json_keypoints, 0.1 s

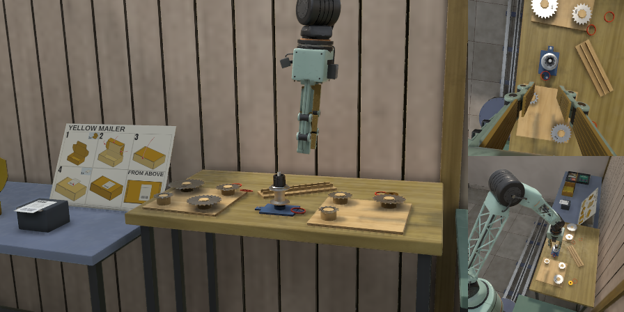R 571 -432 199, 9 0 -100, 1 -100 0, 55. Base. Camera 228 912 463, 37 -90 -21, -93 -37 -4
{"arm": {"points": [560.7, -432.6, 318.3, 571.2, -395.0, 198.8, 571.6, -469.6, 198.7]}, "base": [0.0, 0.0, 0.000]}

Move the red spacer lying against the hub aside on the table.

{"arm": {"points": [564.7, -431.3, 295.3, 575.8, -393.8, 175.8, 574.9, -468.4, 175.7]}, "base": [0.1, 0.0, 0.000]}
